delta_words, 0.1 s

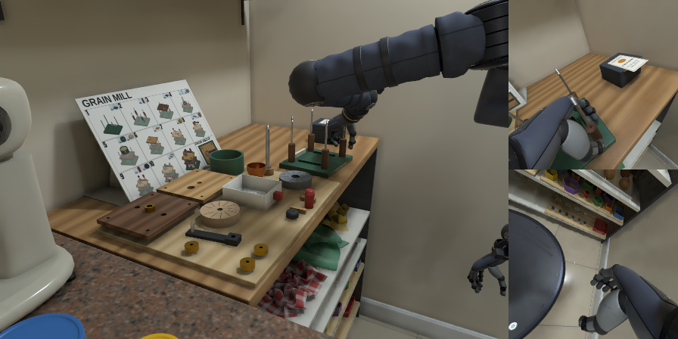R 780 820 1004, 24 93 -28, -61 37 70, 60, tips 15 9 125, 21 84 126, 4 85 125, -12 85 122, -28 87 109. L 290 346 1154, 24 94 25, 66 3 -75, 36, tips 15 -21 124, 24 -72 125, 6 -72 125, -10 -41 65, -22 -39 59. Camera 1308, 0 35 94, 100 1 0

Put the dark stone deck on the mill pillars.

R right 0 close 1t500500500i500499500m500499500r500500500l500500500 L up 15 close 1t500500500i500500500r500501500l500500500
